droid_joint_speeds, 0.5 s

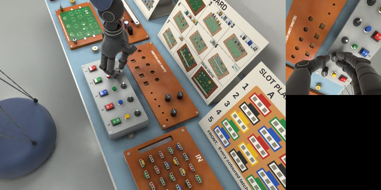R joints -25 135 8 118 -49 24 -61, 625 -501 78, 0 0 -100, -93 -37 0, 16, tips 0 -20 176, 15 19 178, -15 18 178. Torso joints 565. Base. Camera 393 -1055 779, 30 48 -83, 85 -52 1

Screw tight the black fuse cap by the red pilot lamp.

[0.01, -0.03, 0.01, 0.01, -0.01, -0.02, 0.13, 1.00, 0.000, 0.037, -0.016, 0.000, -0.029, -0.012, 0.000, -0.030, -0.012, 0.000, 0.000, 0.000, 0.000]
